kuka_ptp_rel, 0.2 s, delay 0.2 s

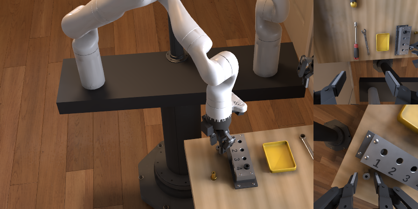R joints 50 52 11 62 -9 67 84, 499 105 46, 0 -1 -100, 84 54 0, 38. L joints 33 24 64 85 -21 84 -149, 485 398 266, 0 0 -100, 0 -100 0, 85. Camera 1546 -9 1291, -70 -4 -71, 2 100 -8

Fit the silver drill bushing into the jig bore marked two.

R: PTP_REL {A1 -0.01, A2 0.05, A3 0.00, A4 -0.02, A5 -0.01, A6 0.01, A7 0.00}
R: GRIP(0.0)
